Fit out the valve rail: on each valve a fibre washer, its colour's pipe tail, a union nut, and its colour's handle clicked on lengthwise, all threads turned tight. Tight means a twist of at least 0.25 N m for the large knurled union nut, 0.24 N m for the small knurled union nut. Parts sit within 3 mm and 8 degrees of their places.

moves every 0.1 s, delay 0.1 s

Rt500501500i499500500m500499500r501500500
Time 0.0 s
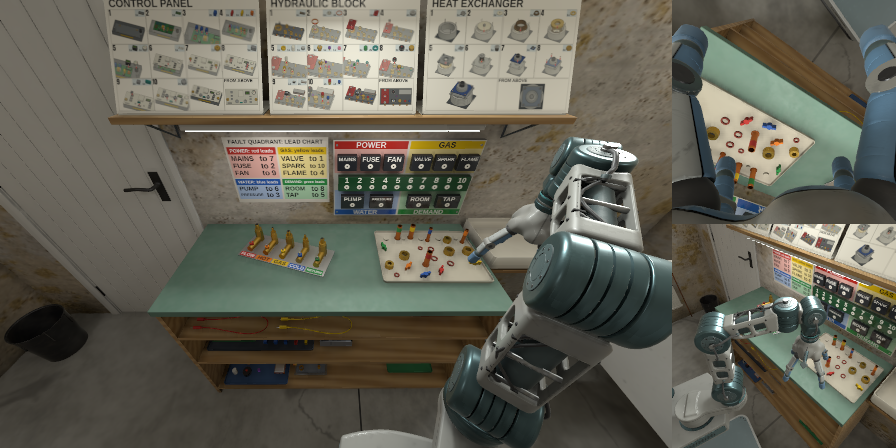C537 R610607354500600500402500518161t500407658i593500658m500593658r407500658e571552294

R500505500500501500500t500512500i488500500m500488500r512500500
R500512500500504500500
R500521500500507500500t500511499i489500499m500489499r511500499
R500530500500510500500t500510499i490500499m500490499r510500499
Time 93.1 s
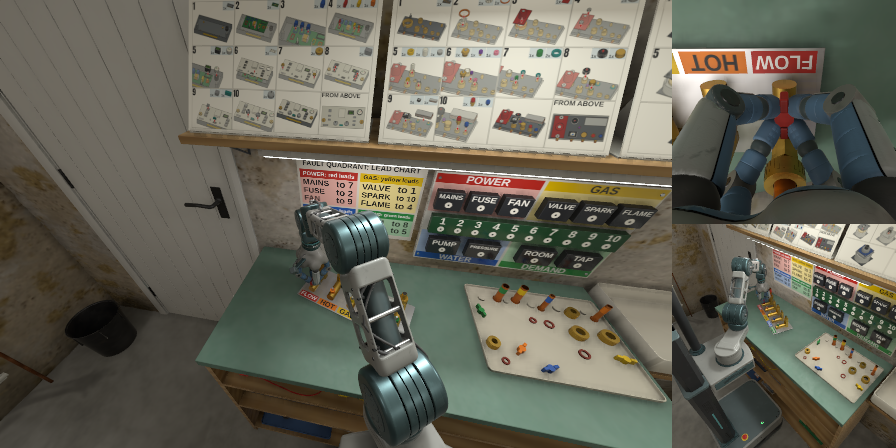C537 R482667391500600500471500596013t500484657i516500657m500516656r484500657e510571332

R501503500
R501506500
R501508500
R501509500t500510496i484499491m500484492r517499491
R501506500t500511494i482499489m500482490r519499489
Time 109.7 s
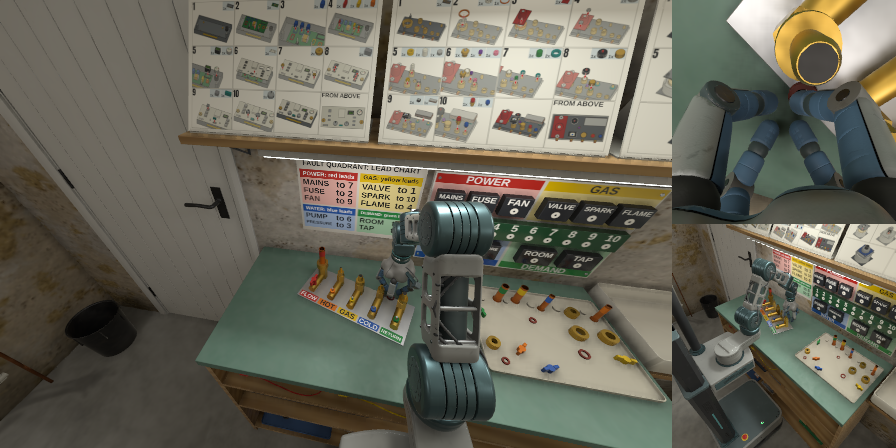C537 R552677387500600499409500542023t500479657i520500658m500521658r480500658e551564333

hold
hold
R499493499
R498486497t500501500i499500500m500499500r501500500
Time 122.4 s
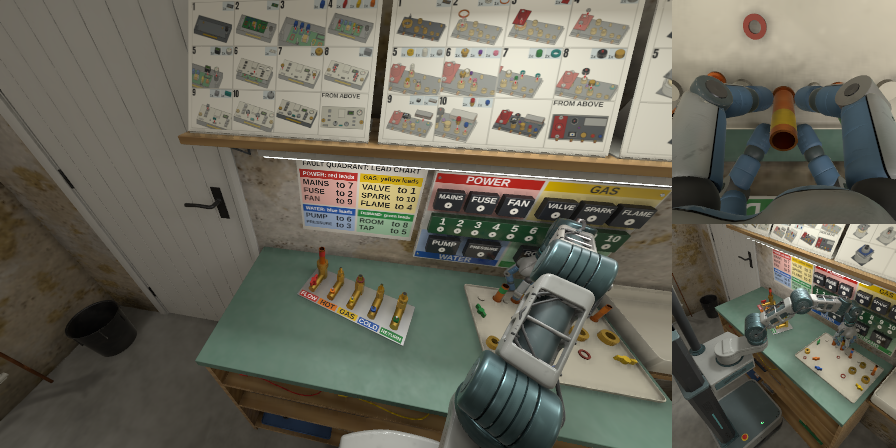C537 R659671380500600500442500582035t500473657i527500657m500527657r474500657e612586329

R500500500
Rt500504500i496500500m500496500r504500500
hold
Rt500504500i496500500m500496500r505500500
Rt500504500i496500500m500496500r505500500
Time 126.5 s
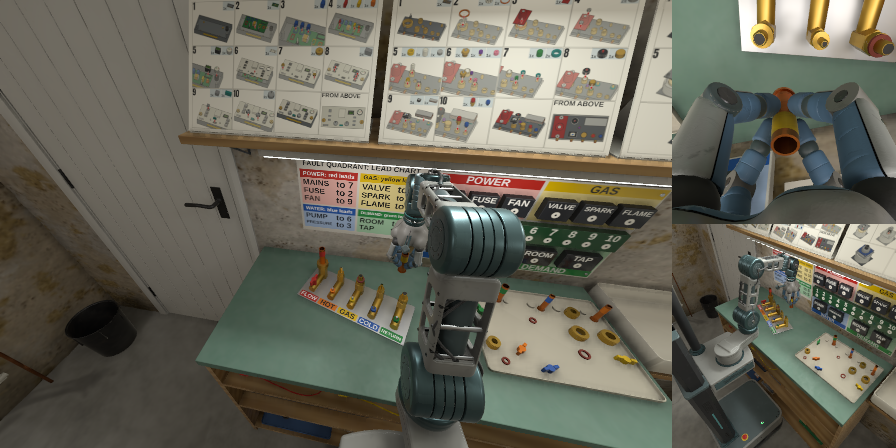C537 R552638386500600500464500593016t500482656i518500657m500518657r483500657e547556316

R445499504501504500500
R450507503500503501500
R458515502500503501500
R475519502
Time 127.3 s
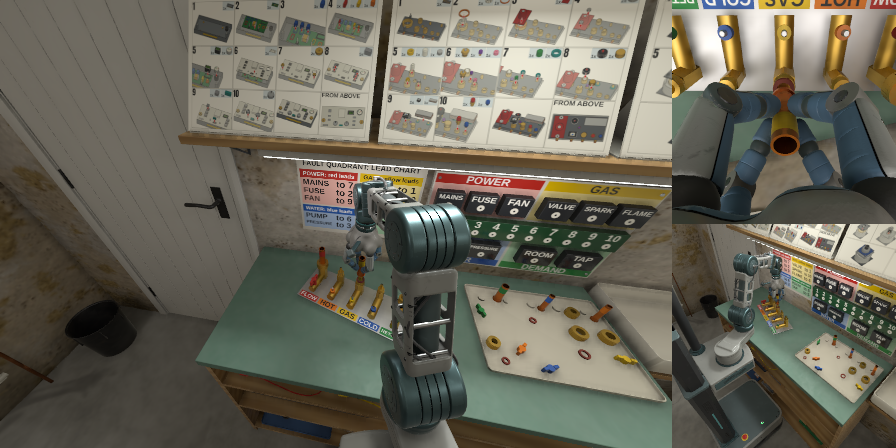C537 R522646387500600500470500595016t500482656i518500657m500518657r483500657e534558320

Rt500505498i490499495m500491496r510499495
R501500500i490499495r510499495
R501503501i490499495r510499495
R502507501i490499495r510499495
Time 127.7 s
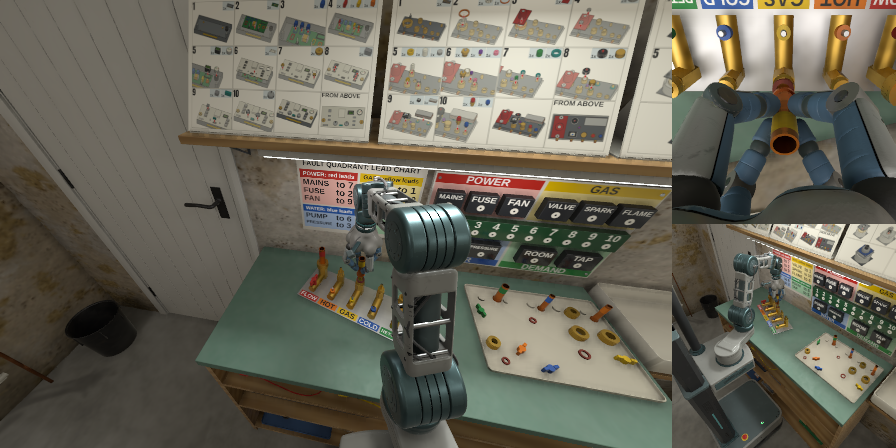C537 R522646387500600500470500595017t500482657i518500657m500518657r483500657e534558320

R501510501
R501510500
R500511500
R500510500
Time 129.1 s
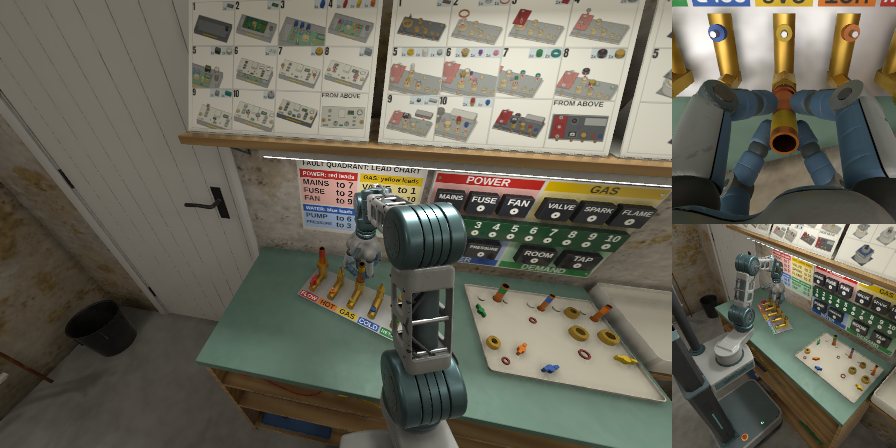C537 R523652388500600500470500595025t500477657i523500657m500522657r479500657e534559322

Rt500499501
hold
hold
hold
R500493500
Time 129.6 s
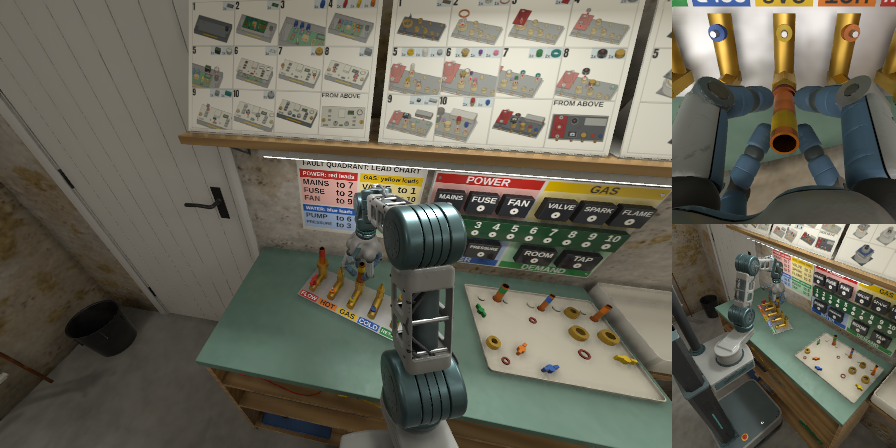C537 R523653388500600500470500595034t500474658i527500657m500527657r474500657e534559322

R500483500
R500469500
R499461497
R493466484
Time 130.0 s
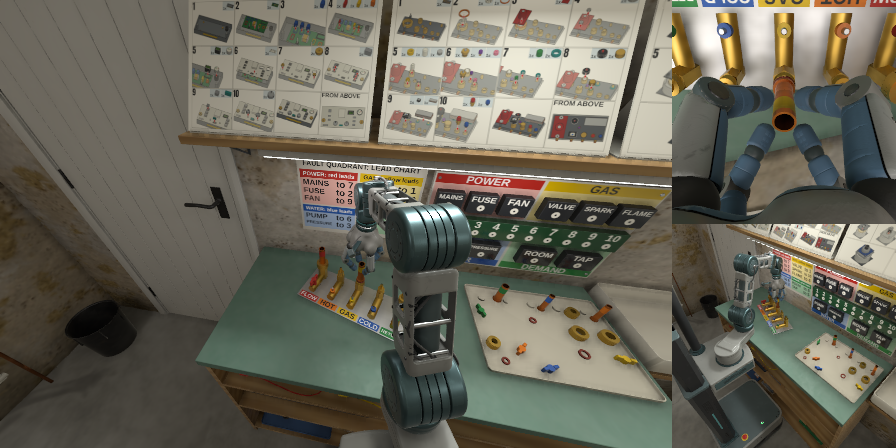C537 R522643387500600500470500595034t500474658i527500657m500527657r474500657e534558320

R490479469t500494499i506500500m500505500r494500500
R502493461t500491499i509500500m500509500r491500500
R520503462t500492500
R538508473r495500500
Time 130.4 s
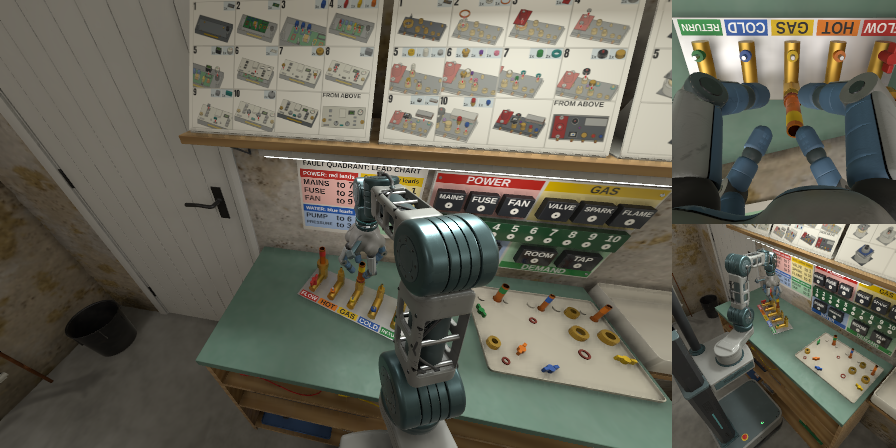C537 R522636375500600501470499595046t500467657i532500657m500532657r468500657e535554308

R548509485
R553509492t500499500
R554509493
R553509492
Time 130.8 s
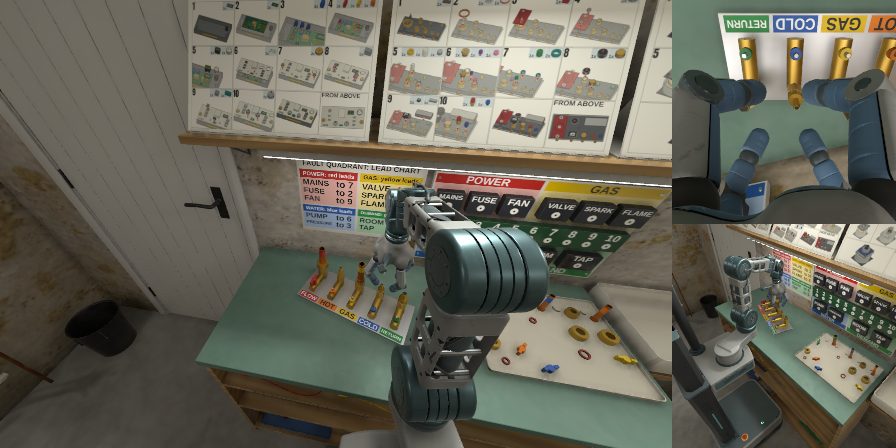C537 R542640368499600500470499595052t500465658i535500657m500536657r465500657e543552300

R553509492e515500500
R553509493
R552509492
R553509493
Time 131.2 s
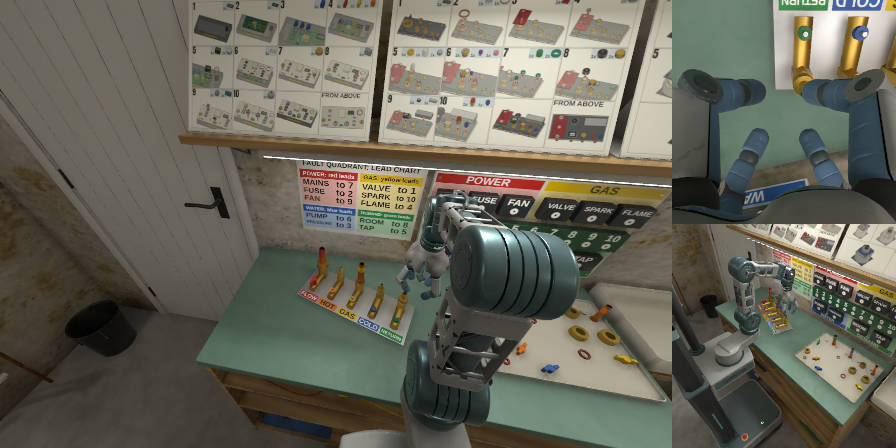C537 R565644365499600500470500595052t500464657i535500657m500536657r465500657e550552300

R553509493
R553509493
R553509493
R553509492
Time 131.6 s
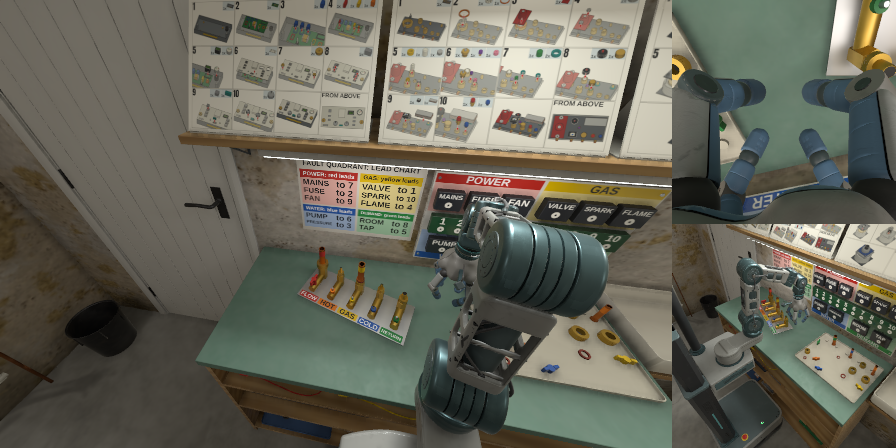C537 R587648363499600500470500595052t500464657i535500657m500536657r465500657e560553302

R552509492
R552508493
R553509493
R553509492
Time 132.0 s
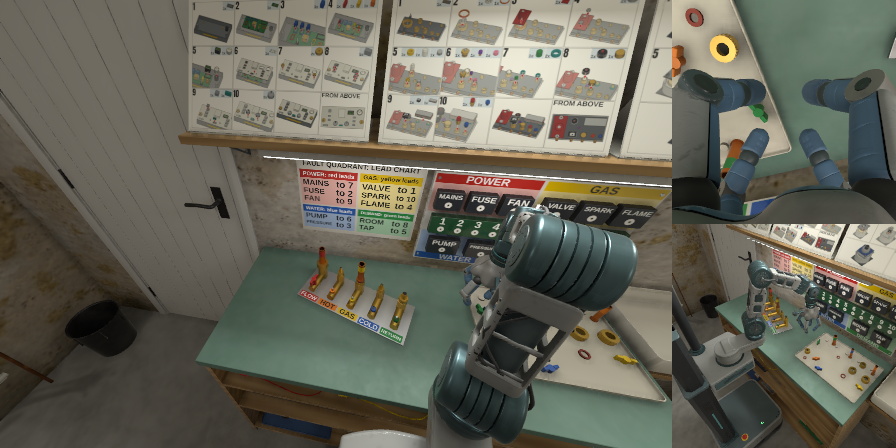C537 R609651360499600500470500595052t500464657i535500657m500536657r465500657e572554306

R553509492
R552509493
R552509493
R552509493
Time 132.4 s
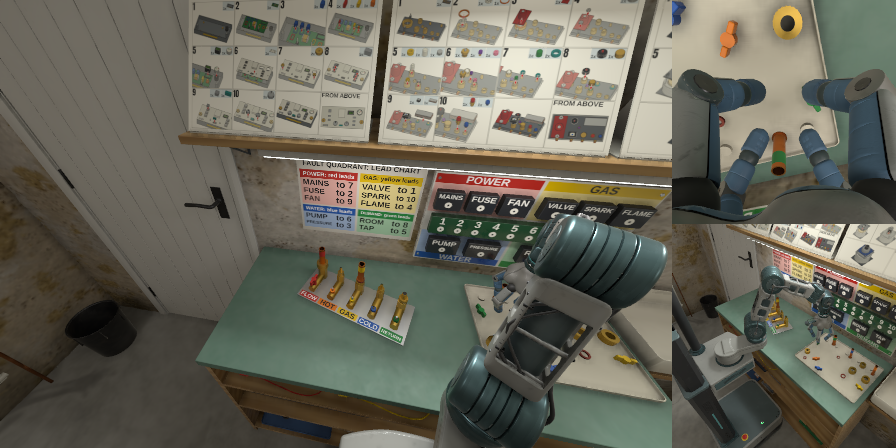C537 R629655357499600500470500595052t500464657i535500657m500536657r465500657e587558309

R553509493
R553509493
R552509493
R552509492
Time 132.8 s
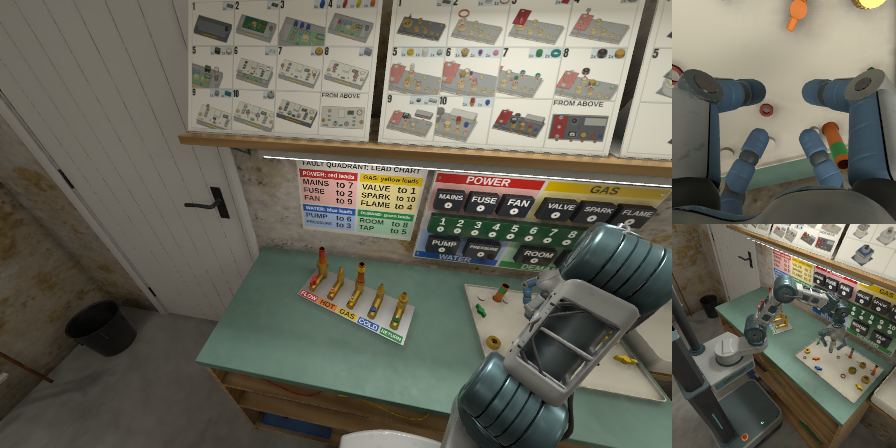C537 R654659354499600500470500595052t500464657i535500657m500536657r465500657e602564311

R552509493
R553509493
R552510493
R546513494
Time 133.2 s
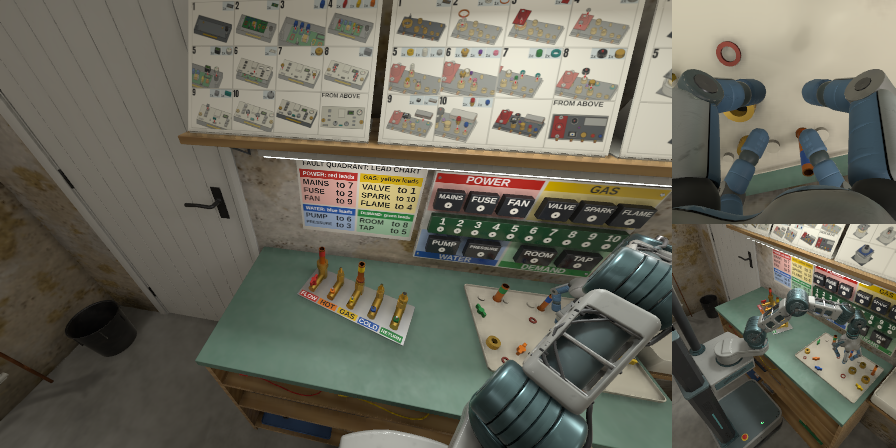C537 R677663351499600500470500595052t500464657i535500657m500536657r465500657e618575312

R537516495
R521517498
R507516500
R500510501
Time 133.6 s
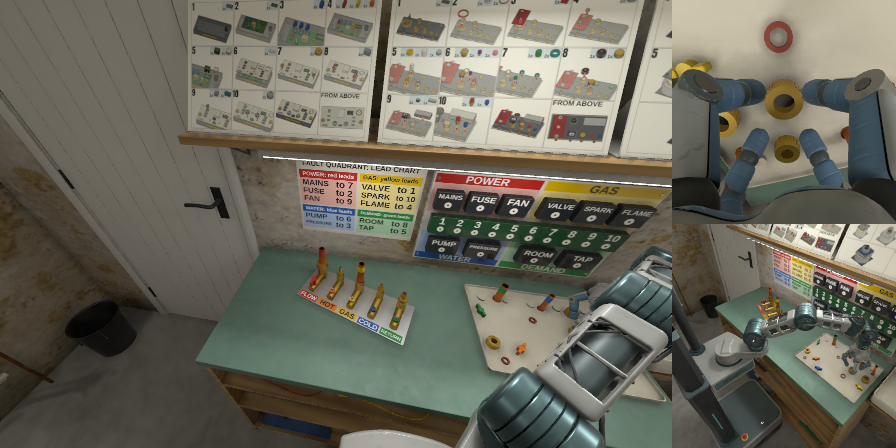C537 R689670350499600500470500595052t500464657i535500657m500536657r465500657e630589312

hold
hold
hold
R500506500
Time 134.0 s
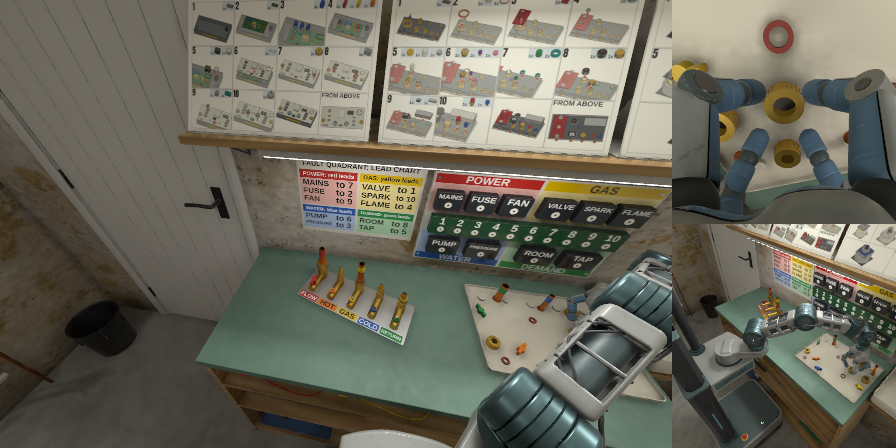C537 R689671350500600500470500595052t500464657i535500657m500536657r465500657e630590312

R500512500
R500515500
R500513500
R500509500
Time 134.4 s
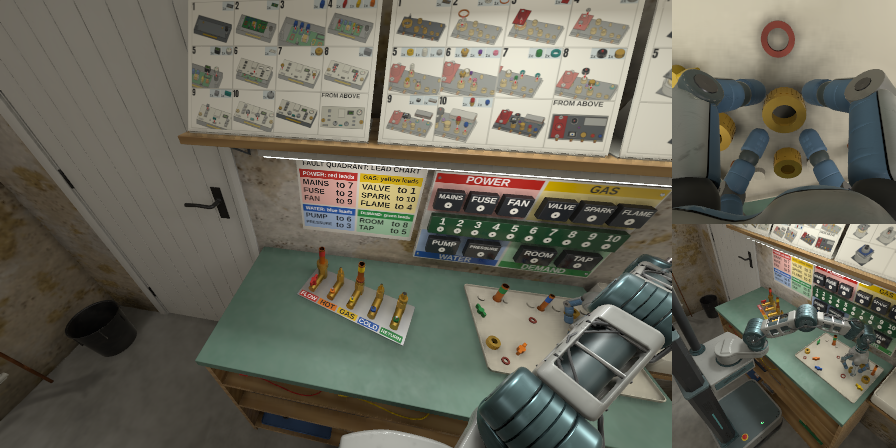C537 R689676350500600500470500595052t500464657i535500657m500536657r465500657e631591312

hold
hold
Rt500505500i496500500m500496500r505500500
hold
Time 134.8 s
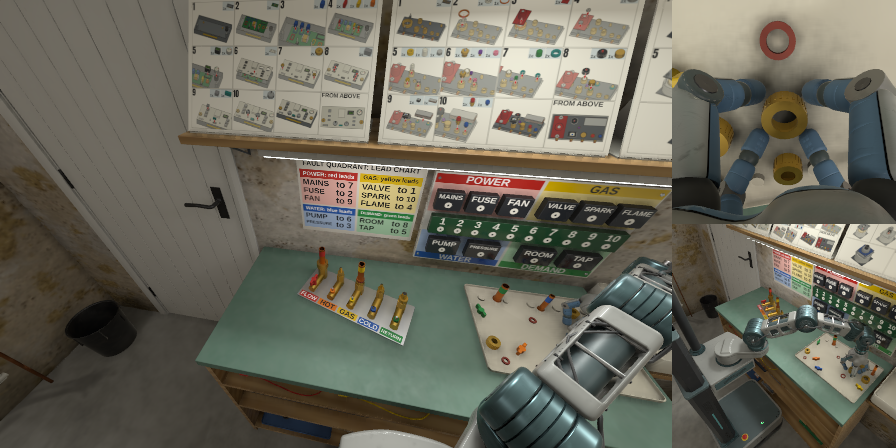C537 R690678350500600500470500595052t500464657i535500657m500536657r465500657e631592313

Rt500505500i496500500m500496500r505500500
Rt500505500i496500500m500496500r505500500
Rt500505500i496500500m500496500r505500500
Rt500505500i496500500m500496500r505500500
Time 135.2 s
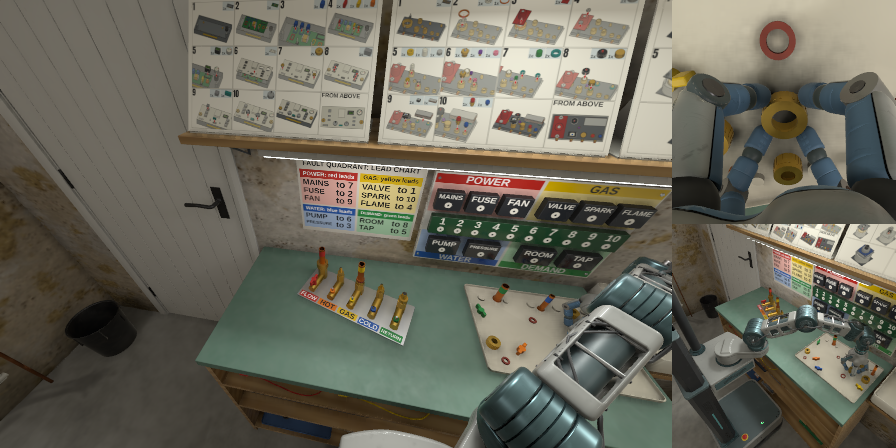C537 R690678350500600500470500595041t500471658i530500657m500531657r471500658e631592313

Rt500499500i501500500m500496500r501500500
Rt500506497i493500497m500493497r508500496
Rt500511495i484500493m500484493r517500492
Rt500516492i477500489m500478489r523500488
Rt500515493i478500490r522500489
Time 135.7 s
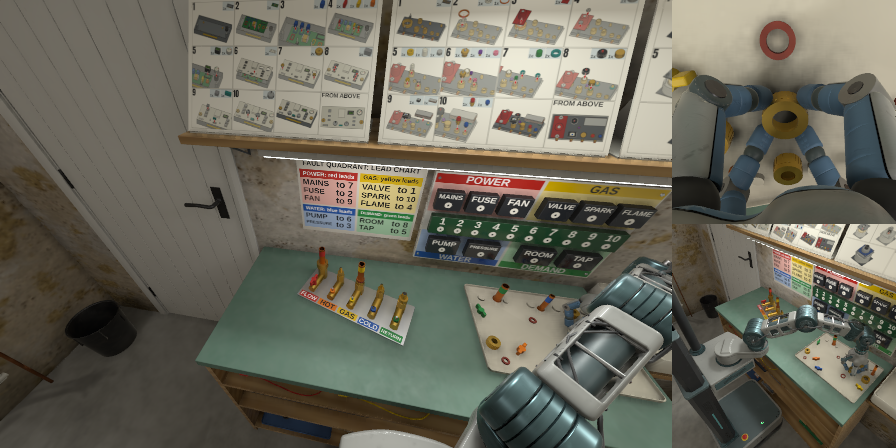C537 R690678350500600500470500595037t500473657i529500657m500528657r473500657e631592313

hold
Rt500514494r521500490
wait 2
R499492500
R496484501
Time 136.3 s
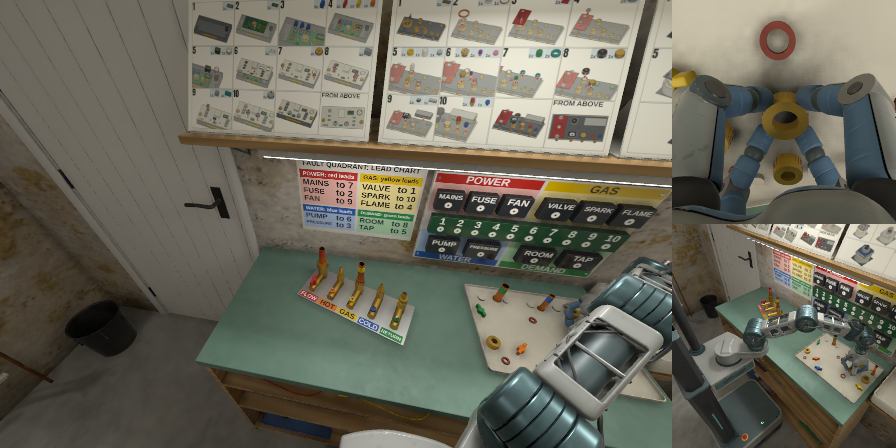C537 R690678350500600500470500595035t500474656i528500656m500528657r474500657e631592313

R482479504
R467480508
R454483511
R449486512
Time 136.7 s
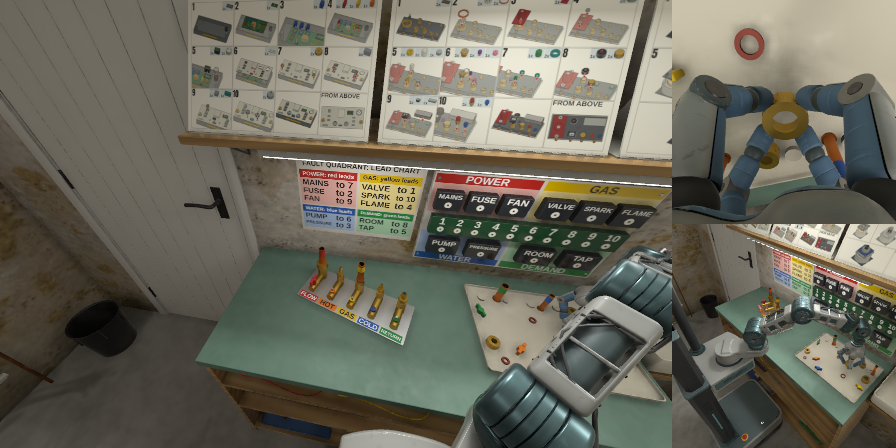C537 R682671351500600500470500595035t500474656i528500656m500528657r474500657e625583313

R447488512
R447488513
R447488513
R447488512
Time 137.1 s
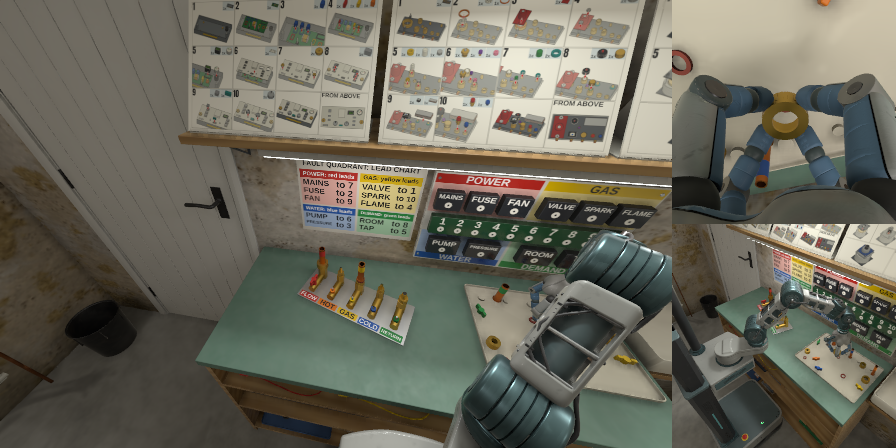C537 R658665357501600501470500595035t500474656i528500656m500528657r474500657e610570314

R447488512
R447488513
R447488513
R447488513
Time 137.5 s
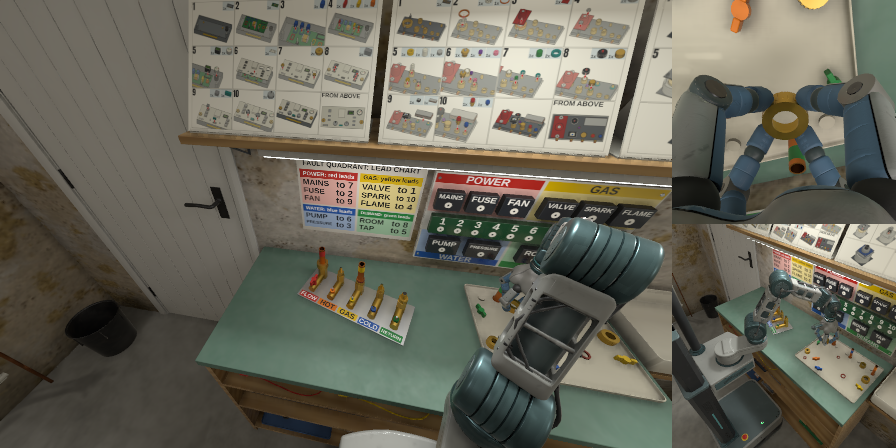C537 R638660361500600500470500595035t500474656i528500656m500528657r474500657e594562314

R447488512
R447488512
R447488512
R447489513
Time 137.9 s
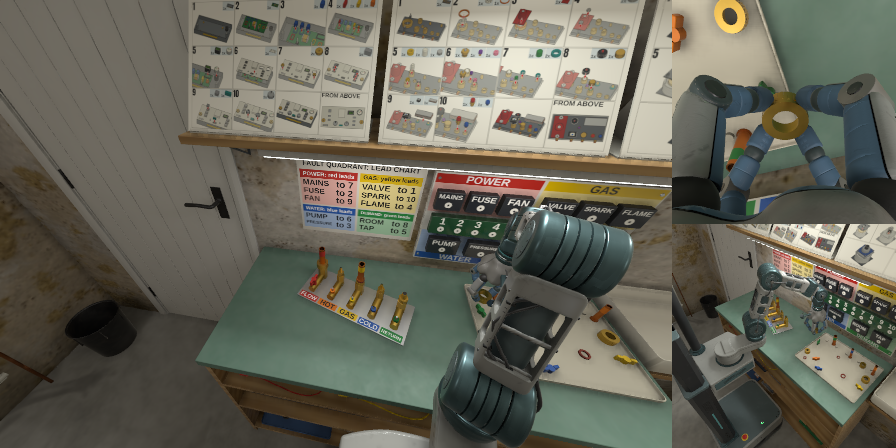C537 R613655367500600500470500596035t500474656i528500656m500528657r474500657e580557312

R446489513
R447488513e469496499
R447488512
R447488512
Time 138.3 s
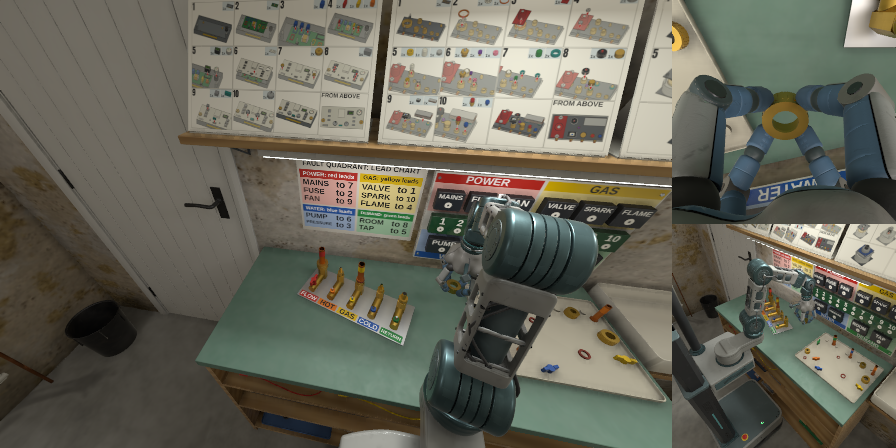C537 R590650372500600500470500595035t500474656i528500656m500528657r474500657e567555311

R447488513
R447488513
R447489513
R447489512
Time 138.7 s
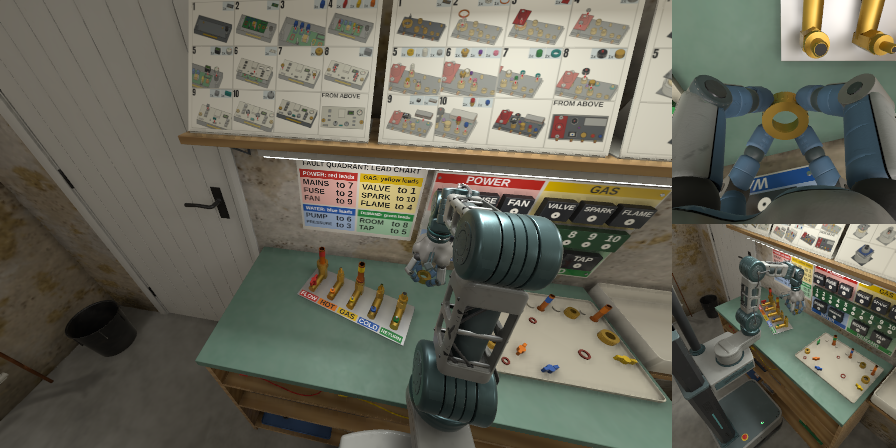C537 R570645376500600500470500596035t500474656i528500656m500528657r474500657e556554311

R448488512
R447488513
R447488513
R448489512
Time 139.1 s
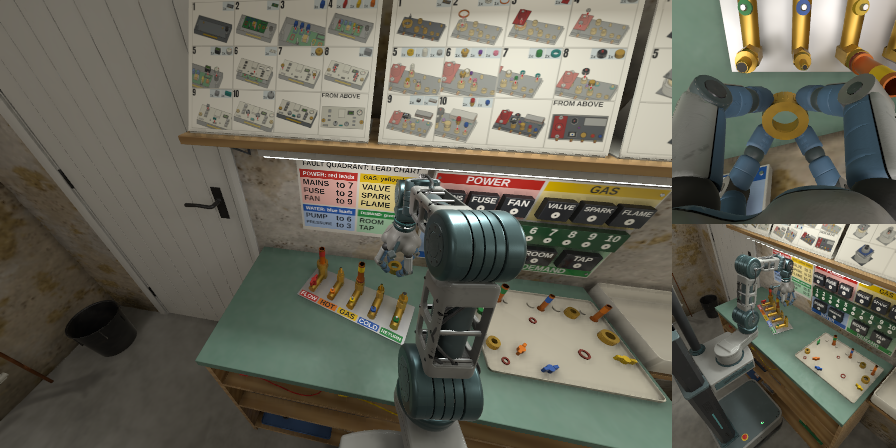C537 R545640382500600500470500596035t500474656i528500656m500528657r474500657e546554312

R450490512
R455492510t500513495m501478489
R469499507
R483506504
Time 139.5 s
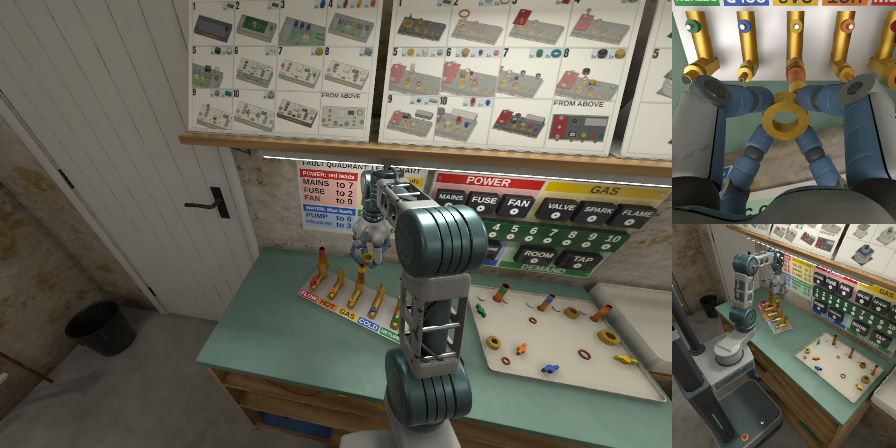C537 R525636386500600500470500595035t500473657i528500656m500528657r474500657e537556316

R494506502
hold
R500500500
hold
R501500500
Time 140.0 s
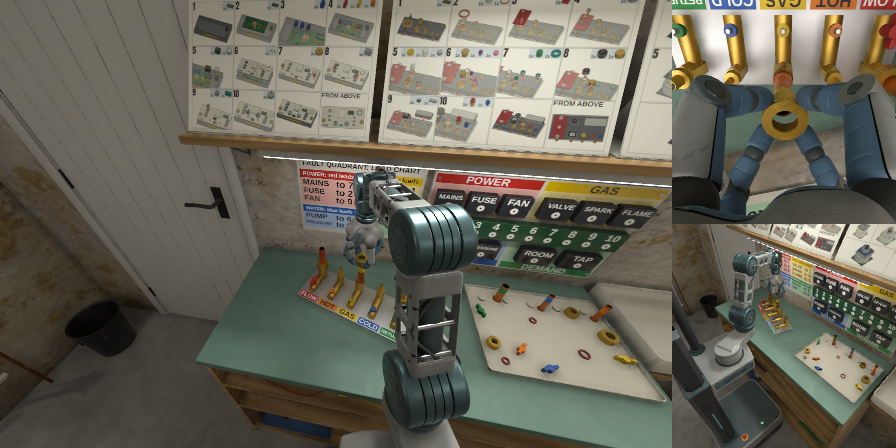C537 R522638387500600500470500595035t500473657i528500656m500527657r474500657e535557318

R502504500
R503508500
R502511500
R501511500
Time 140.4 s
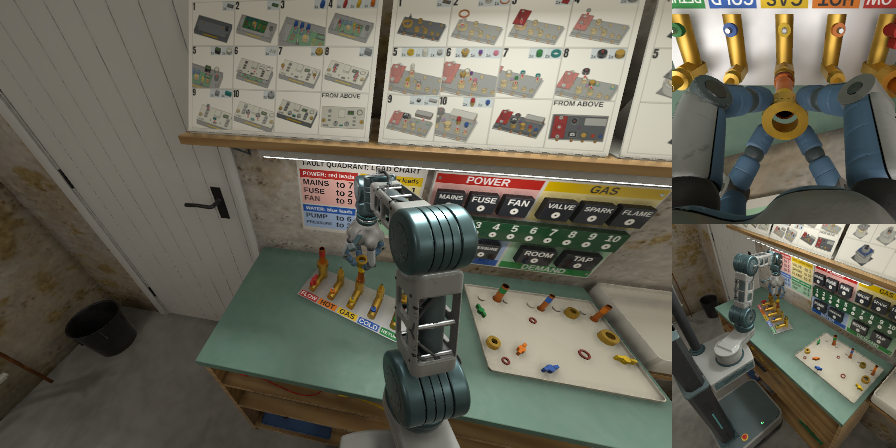C537 R523641387500600500470500595035t500473657i528500656m500527657r474500657e535557318

R500510500
R500508500
hold
hold
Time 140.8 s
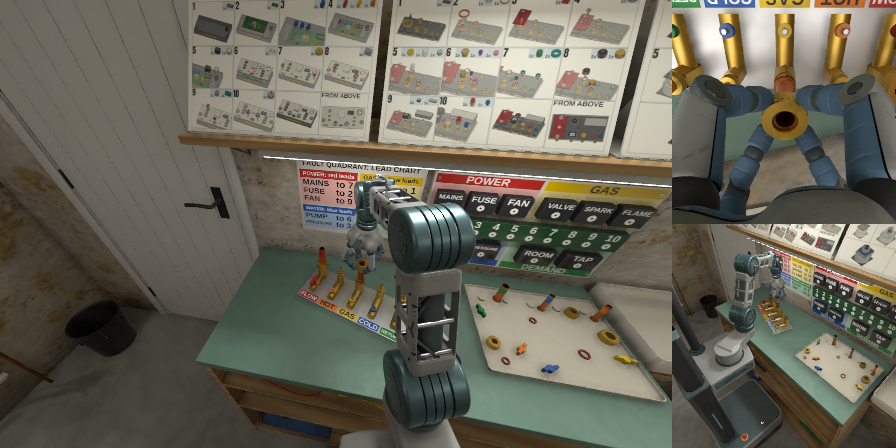C537 R523645387500600500470500595035t500473657i528500656m500527657r474500657e535557319

R500500500
hold
R500501500
R501506500
R501513500
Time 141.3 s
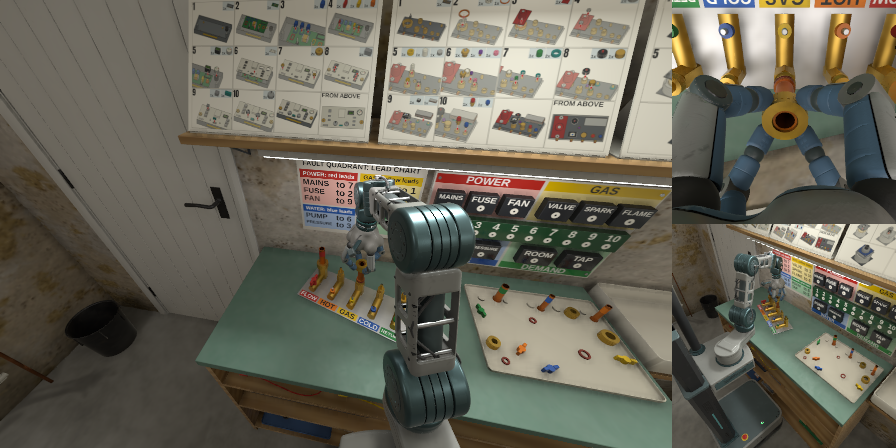C537 R523645387500600500470500595035t500473657i528500656m500527657r474500657e535557320

R500522500
R500528500i479499490m501478489r521499490
R500527499i479499490m501478489r521499490
R500521500i479499490m501478489r521499490
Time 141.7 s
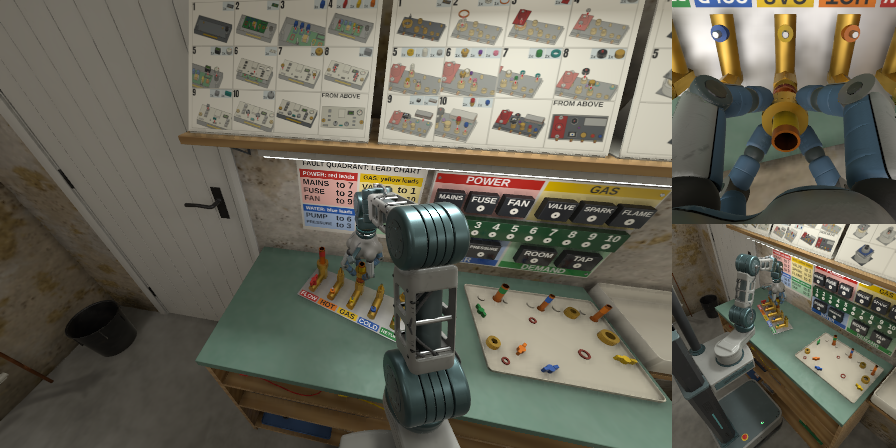C537 R523652387500600500470500595035t500473657i528500656m500527657r474500657e535559323

R500514500i479499490m501478489r521499490
R500510500i479499490m501478489r521499490
Ri479499490m501478489r521499490
R501501500i478498490m501479489r520498490
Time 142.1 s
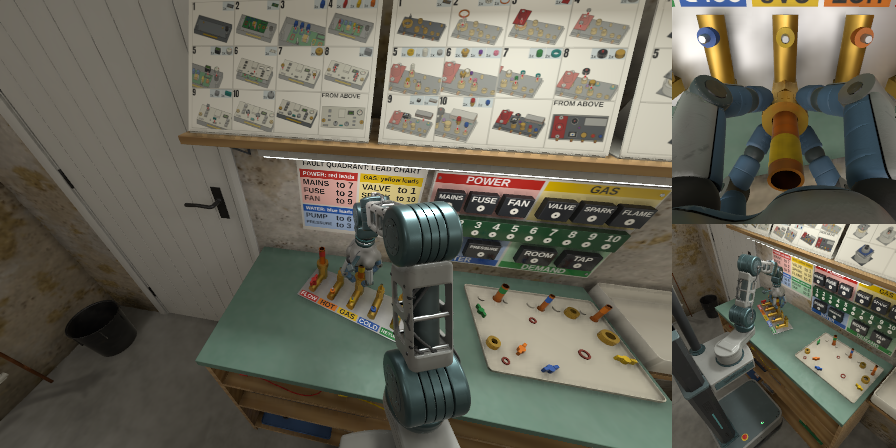C537 R523661387500600500470500595035t500473657i528500656m500527656r474500657e534560325

Ri479498491m501479490r521498491
Ri479498491m501479490r521498491
R501501500500503500500i479498491m501479490r521498491
R501501500500520500500i478498490m501479489r521498490
R501501500500539500500i478498490m501479489r521498490
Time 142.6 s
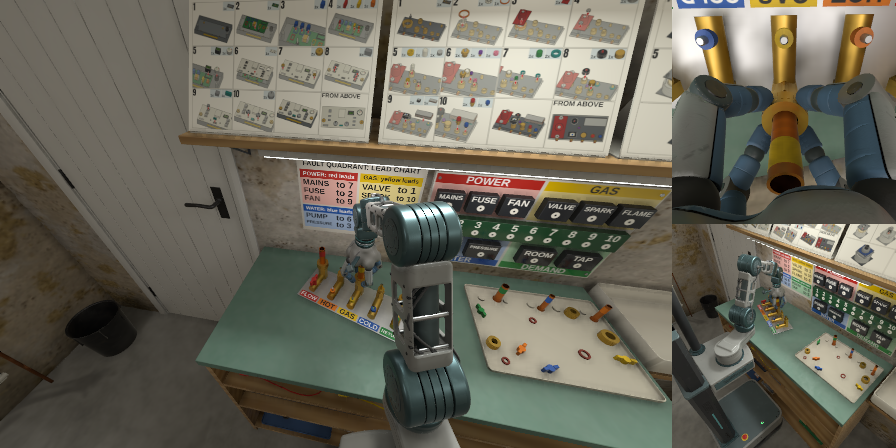C537 R523661387500600500474500597035t500473657i528500656m500527656r474500657e534560325

R501501500500549500500i478498490m501479489r520498490
R501501500500551500500i478498490m501479490r520498490
R500501500500551500500i478498490m502479490r520498490
R500501500500550500500i478498490m502479490r520498490
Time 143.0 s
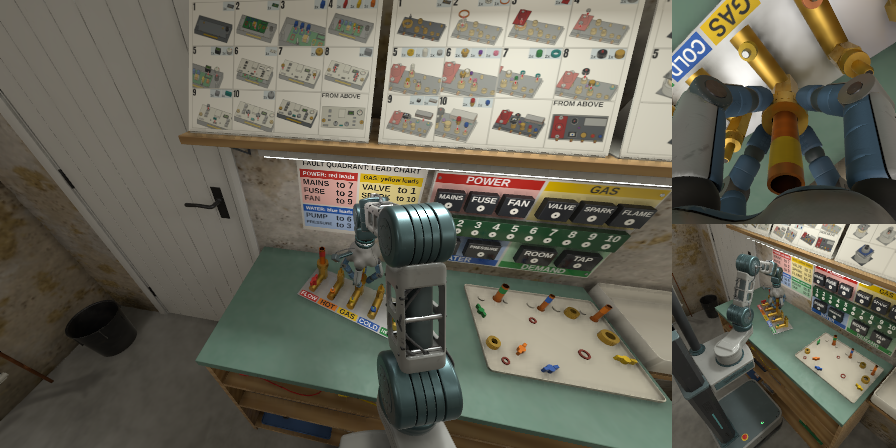C537 R523661387500600500542500591035t500473657i528500656m500527656r474500657e532560325

R500501500500550500500i479498490m502479490r521498490
R501501500500550500500i479498490m502479490r521498490
R501501501500551500500i479498490m502479490r521498490
R501501501500551500500i479498490m502479490r521498490
